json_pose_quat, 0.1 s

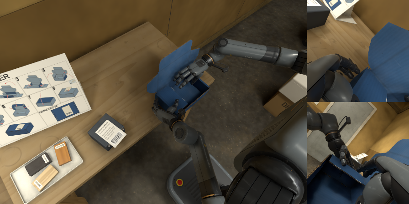R 492 -94 885, 5 53 -85, 7 84 53, 96, tips 17 -13 122, 29 106 123, 6 107 124, -18 107 121. L 477 48 871, 57 -75 -35, -66 -66 34, 81, tips 17 2 123, 28 -95 125, 6 -96 125, -17 -96 121. Base. Camera 200 406 1694, 34 -33 -88, -62 -78 5
{"right": {"position": [0.492, -0.094, 0.885], "rotation": [0.012, 0.039, 0.960, 0.278], "gripper": 0.096, "thumb": [0.017, -0.013, 0.122], "index": [0.029, 0.106, 0.123], "middle": [0.006, 0.107, 0.124], "ring": [-0.018, 0.107, 0.121]}, "left": {"position": [0.477, 0.048, 0.871], "rotation": [0.345, 0.791, -0.221, 0.455], "gripper": 0.081, "thumb": [0.017, 0.002, 0.123], "index": [0.028, -0.095, 0.125], "middle": [0.006, -0.096, 0.125], "ring": [-0.017, -0.096, 0.121]}, "base": [0.000, 0.000, 0.000]}

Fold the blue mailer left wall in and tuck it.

{"right": {"position": [0.491, -0.069, 0.877], "rotation": [0.010, 0.030, 0.949, 0.313], "middle": [0.006, 0.106, 0.125], "ring": [-0.018, 0.106, 0.121]}, "left": {"rotation": [0.343, 0.791, -0.222, 0.456], "thumb": [0.016, 0.001, 0.124], "index": [0.028, -0.095, 0.124], "middle": [0.006, -0.095, 0.124], "ring": [-0.017, -0.095, 0.121]}}
